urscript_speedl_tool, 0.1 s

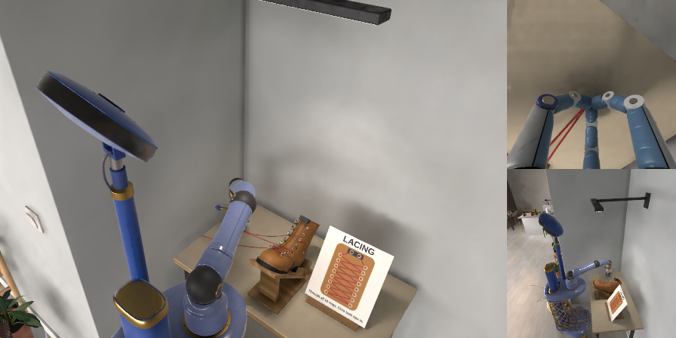R -45 1354 1440, 1 100 0, 62 0 78, 0, tips 0 -7 134, 5 4 134, -6 4 134. Base. Camera 2174, 1 57 82, 100 -2 0

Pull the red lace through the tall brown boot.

speedl(in_tool([0.000, 0.000, 0.000, 0.00, 0.00, 0.00]), a=5)
rq_move(255)
set_thumb([0.000, 0.000, 0.000])
set_index([0.000, 0.000, 0.000])
set_middle([0.000, 0.000, 0.000])
set_base([0.000, 0.000, 0.00])
